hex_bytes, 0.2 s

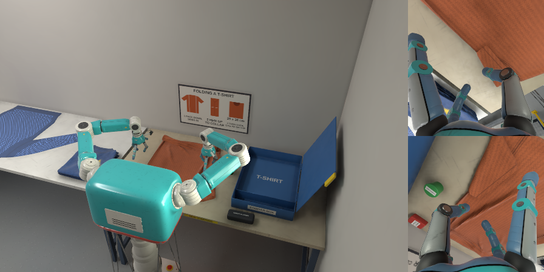R 21 1297 1563, 4 99 11, -95 0 30, 34, tips 0 -24 123, 92 0 112, 0 24 123, -95 0 110. L -416 1295 1681, 3 100 9, 95 0 -32, 34, tips 0 24 123, 96 0 109, 0 -24 123, -96 0 109. Base. Camera 1456, 0 58 82, 100 1 0

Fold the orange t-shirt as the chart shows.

800800800800800800BA9800800800800800800800800800800800800800800800800800800BA78008008008008008008008008008008008005C5800800
